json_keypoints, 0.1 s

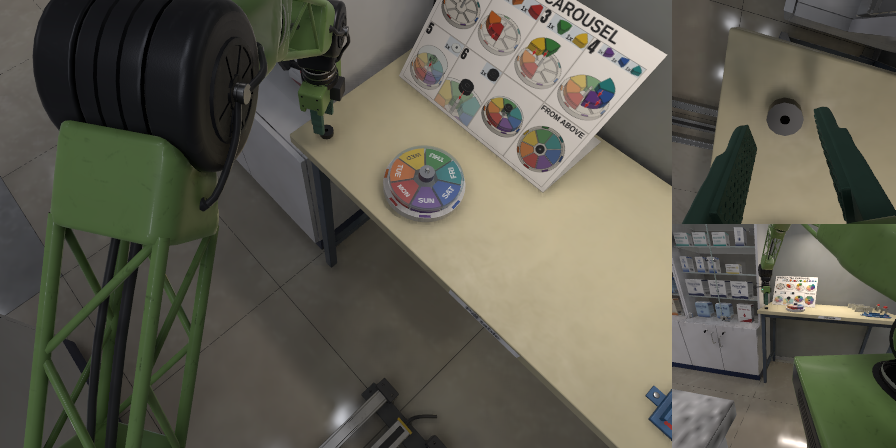R 963 306 842, 0 0 -100, 97 23 0, 46. Base. Camera 469 -68 1596, 36 26 -90, 53 -84 -3
{"arm": {"points": [963.2, 305.1, 961.7, 930.9, 297.9, 841.8, 995.0, 313.2, 841.7]}, "base": [0.0, 0.0, 0.000]}

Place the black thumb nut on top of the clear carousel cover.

{"arm": {"points": [963.1, 303.0, 944.7, 931.3, 294.2, 824.7, 995.1, 310.7, 824.7]}, "base": [-0.1, 0.0, 0.000]}
